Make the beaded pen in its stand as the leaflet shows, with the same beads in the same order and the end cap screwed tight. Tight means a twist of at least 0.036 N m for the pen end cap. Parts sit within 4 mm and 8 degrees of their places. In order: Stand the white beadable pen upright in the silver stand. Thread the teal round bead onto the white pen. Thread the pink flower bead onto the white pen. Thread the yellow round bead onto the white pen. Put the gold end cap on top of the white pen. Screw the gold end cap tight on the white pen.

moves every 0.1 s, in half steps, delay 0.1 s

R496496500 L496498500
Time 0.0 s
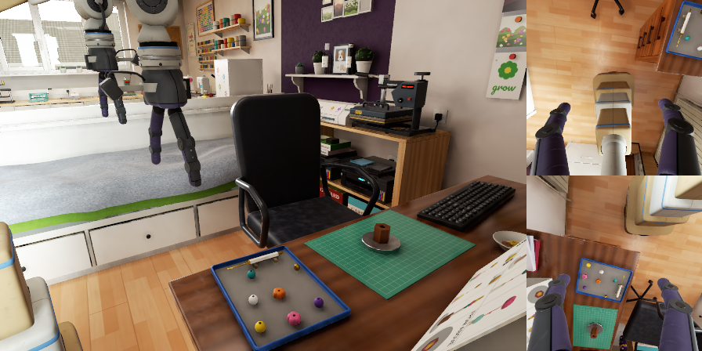C519 R461538372500600500437500577126t500426646i500574647e447435329 L408526440500600500563500422126t500575646i500426647e363449467

B501500500
B504500501
L496498502 B507501503
B511502505
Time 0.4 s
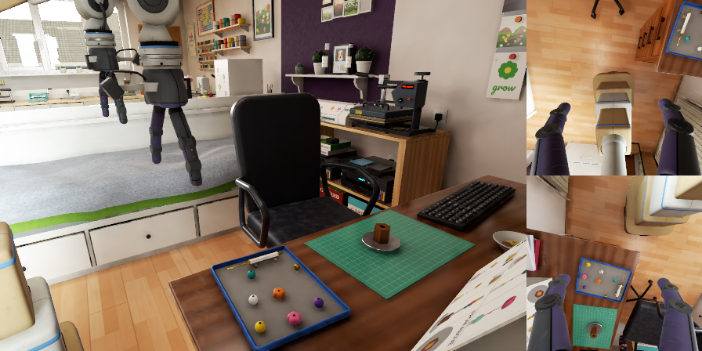C519 R463538374500600500436500577126t500426646i500574647e448435330 L409526442500600500564500423126t500575646i500426647e364449468

B515502506
B518503507
R498498500 B522503509
B525504510
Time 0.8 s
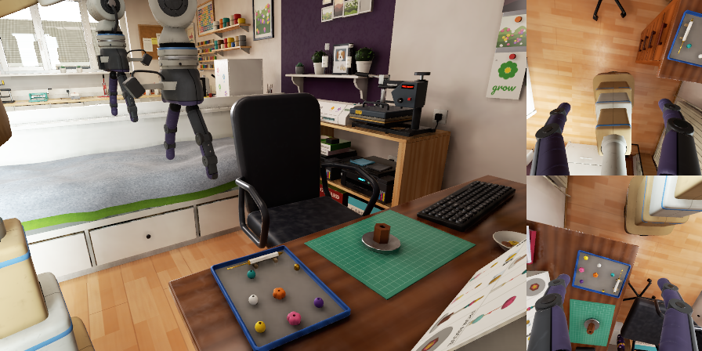C519 R468538381500600500435500576126t500426646i500574647e454435338 L413526449500600500565500424126t500575646i500426647e367449474

B529504511
B532505512
B535505514
B537506515
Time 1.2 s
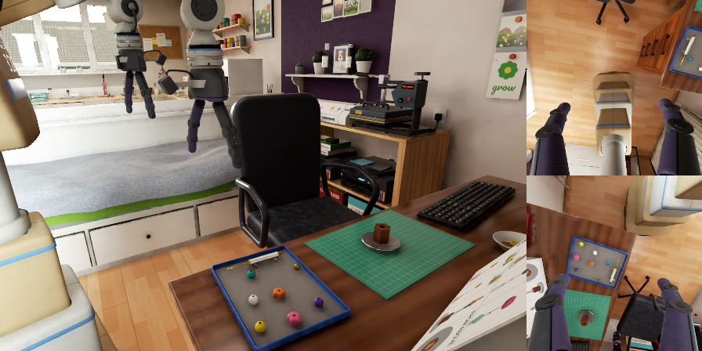C519 R478538398500600500432500573126t500426646i500574647e465435352 L420526463500600500568500427126t500575646i500426647e373449485

B539506516
B541506516
B543506517
B545507518
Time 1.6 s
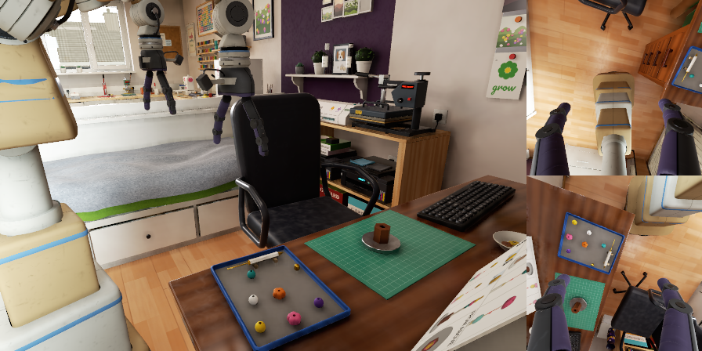C519 R488538415500600500429500570126t500426646i500574647e478435371 L427526477500600500571500430126t500575646i500426647e380449500

B546507518
B547507518
B547507518
B547507518
